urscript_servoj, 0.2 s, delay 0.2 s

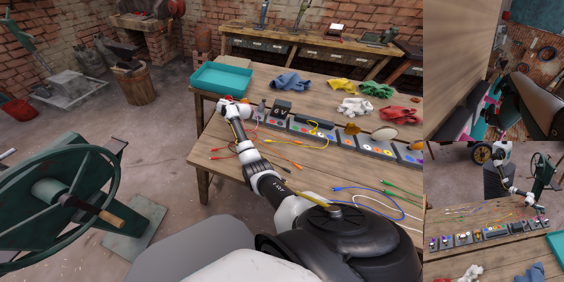R joints 39 17 67 28 -39 -94, 720 -407 850, 70 -56 -44, 57 81 -12, 13, tips 16 27 106, 17 65 109, 6 45 64, -10 43 57, -22 41 51. Torso joints 297. Base. Camera 101 -36 1391, 57 -27 -78, -39 -92 3
servoj([0.6739, 0.3017, 1.1742, 0.4931, -0.6735, -1.6434])
rq_move(222)
set_thumb([0.016, 0.027, 0.106])
set_index([0.017, 0.065, 0.109])
set_middle([0.006, 0.045, 0.064])
set_ring([-0.010, 0.043, 0.057])
set_little([-0.022, 0.041, 0.051])
set_torso([0.297])
set_base([0.000, 0.000, 0.0000])

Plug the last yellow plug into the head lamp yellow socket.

servoj([0.5835, 0.2986, 1.3728, 0.4144, -0.7630, -1.5323])
rq_move(179)
set_thumb([0.016, 0.017, 0.107])
set_index([0.016, 0.076, 0.107])
set_middle([0.006, 0.044, 0.073])
set_ring([-0.010, 0.041, 0.061])
set_little([-0.022, 0.040, 0.056])
set_base([0.000, 0.000, -0.0001])
